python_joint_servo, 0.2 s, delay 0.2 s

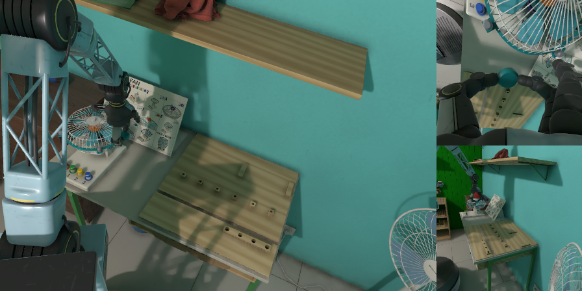R joints 11 24 -4 120 2 30 -1, 617 -150 243, 9 -3 -100, 96 -28 10, 35, tips 0 -32 158, 30 95 176, 0 26 160, -30 98 175. Torso joints 569. Camera -314 -245 1151, 67 -22 -71, -18 -97 14
arm.servo_j([0.197, 0.425, -0.072, 2.090, 0.038, 0.532, -0.010])
arm.gripper.move(0.035)
arm.move_thumb(0.000, -0.032, 0.158)
arm.move_index(0.030, 0.095, 0.176)
arm.move_middle(0.000, 0.026, 0.160)
arm.move_ring(-0.030, 0.098, 0.175)
torso.move(0.569)

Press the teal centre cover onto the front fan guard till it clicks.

arm.servo_j([0.109, 0.472, 0.006, 1.941, -0.005, 0.619, -0.063])
arm.gripper.move(0.020)
arm.move_thumb(0.000, -0.015, 0.150)
arm.move_middle(0.000, -0.002, 0.143)
arm.move_ring(-0.030, 0.098, 0.176)
